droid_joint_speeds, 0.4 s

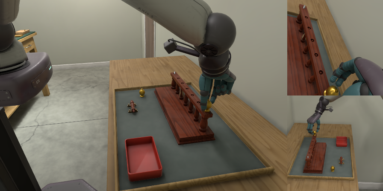R joints 43 58 31 72 13 44 -82, 640 -151 992, -1 0 -100, 69 72 -1, 35, tips 15 22 123, 24 72 125, 6 73 125, -10 40 61, -22 40 55. Torso joints 781. Base. Camera 393 -568 1265, 13 87 -48, 99 -16 -2

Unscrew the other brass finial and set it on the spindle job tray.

[-0.88, -0.43, -1.02, 0.55, 0.40, -1.03, 1.60, 0.63, 0.001, 0.000, 0.003, 0.000, 0.000, 0.000, 0.000, 0.000, 0.000, 0.000, 0.000, 0.005, -0.001, 0.000, 0.003, 0.000, 0.000, 0.000, 0.000]
